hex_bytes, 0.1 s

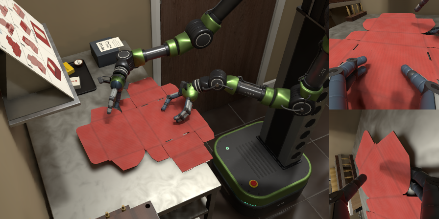R -224 1104 1010, -24 62 -74, -3 76 65, 72, tips 0 -45 146, 12 44 147, -12 44 146. L 23 1132 1023, -66 45 -60, -62 12 77, 71, tips 0 44 145, 12 -44 147, -12 -45 147. Base. Camera 2013, 0 74 68, 100 0 0

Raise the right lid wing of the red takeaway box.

7FD7FD7FD8008008006CD8008008008008008008008008007FA7FB8078008008006D2800800800800800800800800800800800800
